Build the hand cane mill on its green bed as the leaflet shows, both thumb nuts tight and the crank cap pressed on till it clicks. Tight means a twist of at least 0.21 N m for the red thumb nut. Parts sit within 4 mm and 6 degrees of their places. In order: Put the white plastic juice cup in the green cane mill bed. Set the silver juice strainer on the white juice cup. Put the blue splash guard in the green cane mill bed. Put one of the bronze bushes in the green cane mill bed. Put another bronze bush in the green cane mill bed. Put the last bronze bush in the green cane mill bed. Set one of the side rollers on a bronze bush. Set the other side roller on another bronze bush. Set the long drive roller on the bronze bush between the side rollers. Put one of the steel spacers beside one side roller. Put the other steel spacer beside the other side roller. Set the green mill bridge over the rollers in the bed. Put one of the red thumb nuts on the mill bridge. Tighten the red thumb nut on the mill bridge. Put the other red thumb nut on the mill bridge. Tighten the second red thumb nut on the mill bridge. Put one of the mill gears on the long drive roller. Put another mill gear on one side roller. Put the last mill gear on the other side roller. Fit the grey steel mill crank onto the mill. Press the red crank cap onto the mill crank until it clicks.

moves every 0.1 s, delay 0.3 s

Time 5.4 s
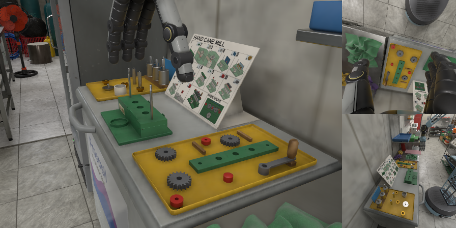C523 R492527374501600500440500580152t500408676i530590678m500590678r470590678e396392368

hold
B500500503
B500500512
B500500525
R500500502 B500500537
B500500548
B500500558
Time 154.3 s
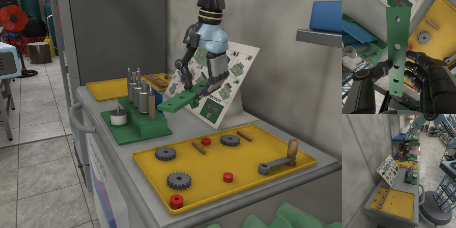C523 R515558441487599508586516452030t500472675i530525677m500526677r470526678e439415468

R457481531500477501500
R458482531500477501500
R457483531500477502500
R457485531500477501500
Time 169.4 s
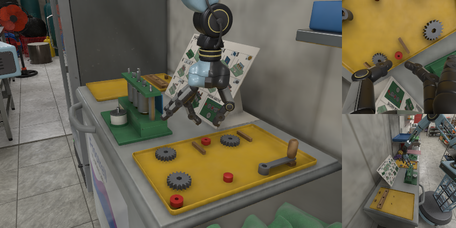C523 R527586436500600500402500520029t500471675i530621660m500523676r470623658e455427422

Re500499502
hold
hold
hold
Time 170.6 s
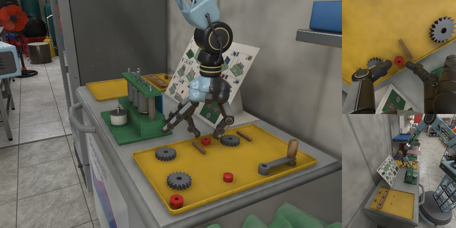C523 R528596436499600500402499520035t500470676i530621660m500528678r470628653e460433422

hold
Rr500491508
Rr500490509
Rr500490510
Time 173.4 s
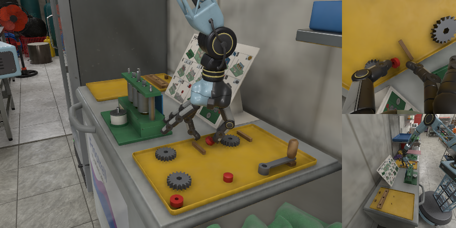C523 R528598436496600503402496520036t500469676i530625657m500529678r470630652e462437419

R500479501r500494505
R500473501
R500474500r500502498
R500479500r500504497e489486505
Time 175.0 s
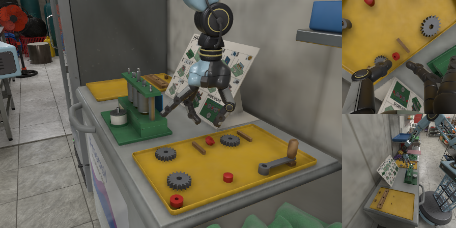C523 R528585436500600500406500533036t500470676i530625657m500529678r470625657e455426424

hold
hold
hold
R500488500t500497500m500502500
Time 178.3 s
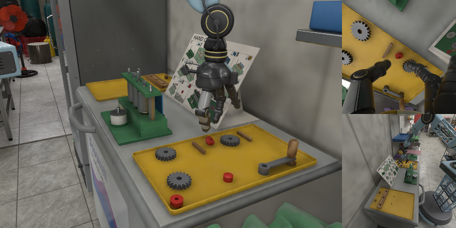C523 R530588435500600500555500583041t500467676i530625657m500531678r470625657e459431448

R500515500
R500509500
hold
hold
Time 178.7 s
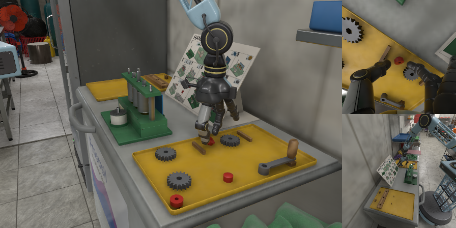C523 R530598436500600500555501583041t500467676i530625657m500531678r470625657e462437448

hold
hold
R500501500
hold
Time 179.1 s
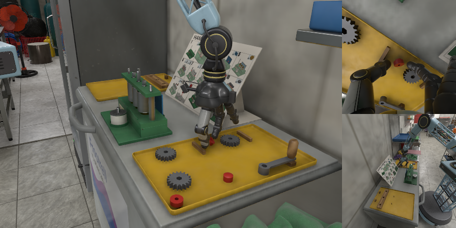C523 R531599436500600500555501583041t500467676i530625657m500531678r470625657e463437448

R500501500
hold
hold
R500501500
hold
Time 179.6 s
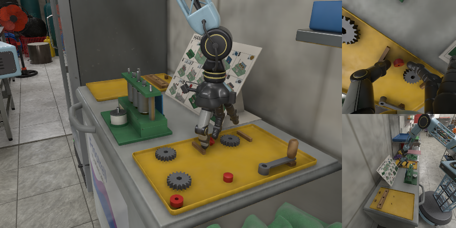C523 R531599436500600500555500583041t500467676i530625657m500531678r470625657e463438448

R500501500
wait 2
R500501500
hold
R500501500
hold
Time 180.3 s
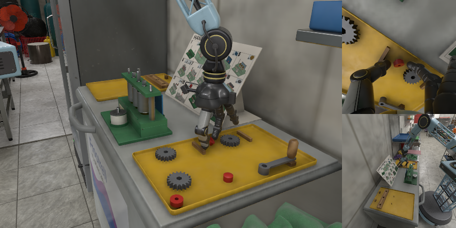C523 R531600436500600500555500583041t500467676i530625657m500531678r470625657e463438448

hold
R500500500500500500500t500503500m500497500
Rt500507500m500494500
Rt500510500m500491500
Rt500511500m500489500
Rm500493500
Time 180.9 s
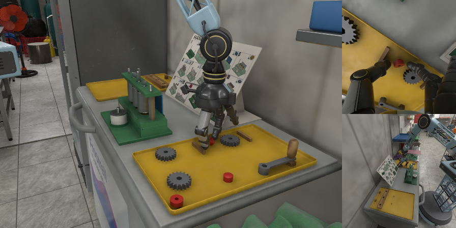C523 R531600436500600500555500583038t500468676i530625657m500530678r470625657e463438448

Rt500504498i500497503m500491497r500498501
Rt500510495i500493506m500481492r500495504
Rt500515493i500493506m500474488r500493506
Ri500492506m500476490r500492506
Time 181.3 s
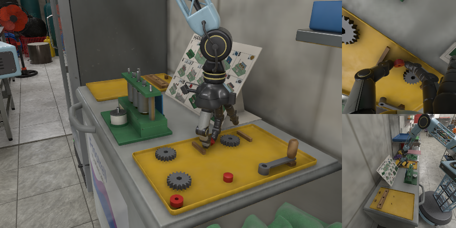C523 R531600436500600500555500583026t500475677i530625657m500525679r470624657e463438448

Rt500517494i500492506m500475490r500492506
R500498500i500492506r500492506
R500490500i500492505r500492505
R500480500i500492505r500492505
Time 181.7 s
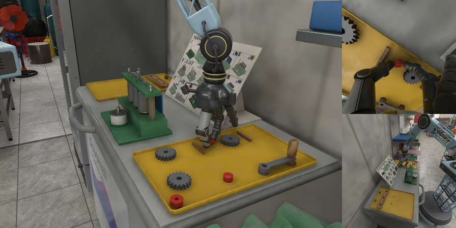C523 R531600436500600500555500583023t500475675i530616664m500522677r470616664e463438448

R499466500i500492505r500492505
R498456501500499500500i500492504r500492505
R497446504500496500500r500492504
R493441507500493501500e469465505
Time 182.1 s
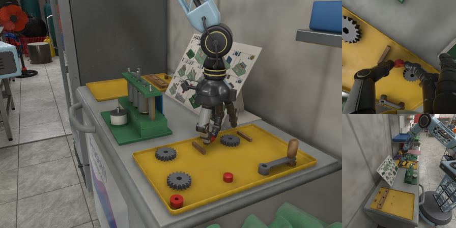C523 R531595436500600500555500583023t500476675i530606671m500522677r470606671e459433448

R489441512500489501500i500495502
R484446517500484501500r500497501
R479454522500478501500
R475463526500473500500
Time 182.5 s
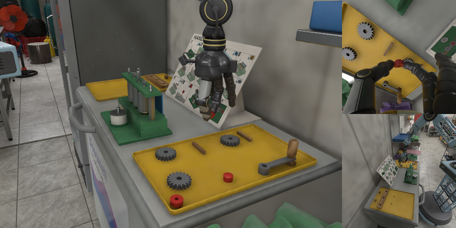C523 R528572437500600500549500587023t500476675i530599674m500522677r470597675e447418449

R472473529500470501500
R470481531500469501500
R469489532500468501500
R468494532500467501500
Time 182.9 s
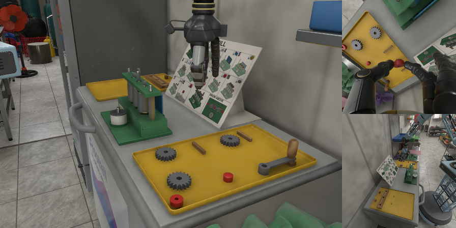C523 R519554447501600500517500598023t500476675i530595676m500522677r470595676e432405448

R468497532500467501500
R469497532500467500500
R469497532500467500500
R468497532501468501500
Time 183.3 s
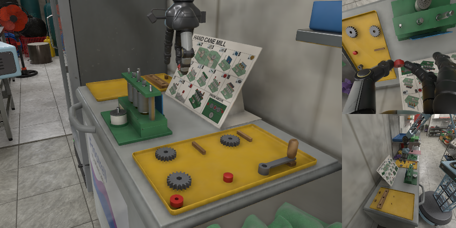C523 R506549460500600500470501595023t500476675i530595676m500522677r470595676e423399448

R468497532501468501500
R469497532500467501500
R469497533500467500500
R468497533501468501500
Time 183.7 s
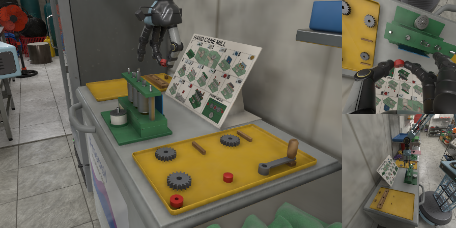C523 R493548474501600500429501570023t500476675i530595676m500522677r470595676e416395448

R468498532501468501500
R469499531500467501500e490496506
R469501532500467500500
R469504533501468501500
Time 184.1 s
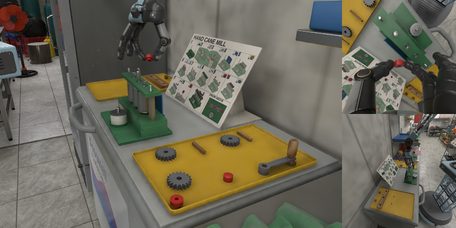C523 R480547488500600500404500529023t500476675i530595676m500522677r470595676e411393449

R471510530501470501500
R474516526501473501500
R481520519501481500500
R489520510500489500500
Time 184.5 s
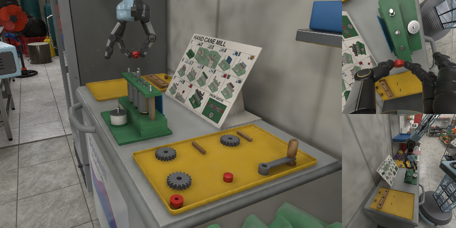C523 R467548502500600500402500481023t500476675i530595676m500522677r470595676e409392453

R495513504
hold
hold
R500499499501500500500
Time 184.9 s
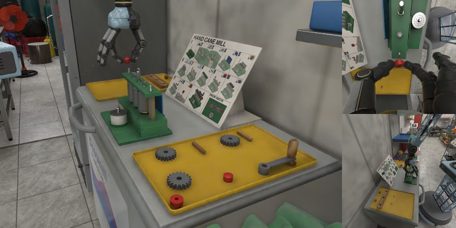C523 R460556509500600500410500457023t500476675i530595676m500522677r470595676e414395456

hold
hold
hold
R505500493
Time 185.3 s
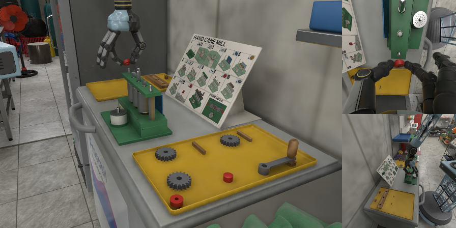C523 R460556509500600500410500457023t500476675i530595676m500522677r470595676e414395456

R510500486
R508502488
R503503496
R500504501
